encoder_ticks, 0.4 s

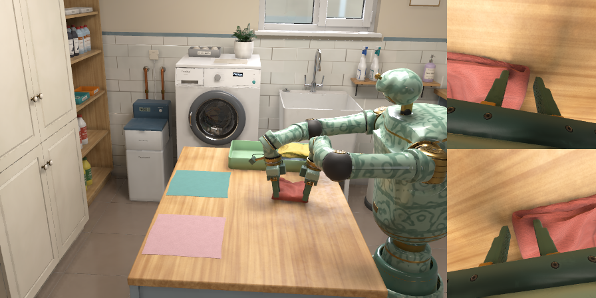R joints 93 1 -79 59 128 -122 -72, 550 10 34, -17 3 -99, -14 -99 0, 38. L joints 106 20 -100 114 109 -96 116, 439 26 34, 17 -3 -98, 16 99 -1, 41. Torso joints 249. Base. Camera 668 1492 778, 6 -93 -36, -100 -7 1
3102,2062,1150,2720,3502,659,1224,38,3254,2270,913,3350,3288,961,3370,41,249,0,0,2048

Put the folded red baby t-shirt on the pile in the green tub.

3080,2061,1151,2716,3472,677,1207,38,3230,2268,902,3345,3254,973,3367,41,249,0,0,2048
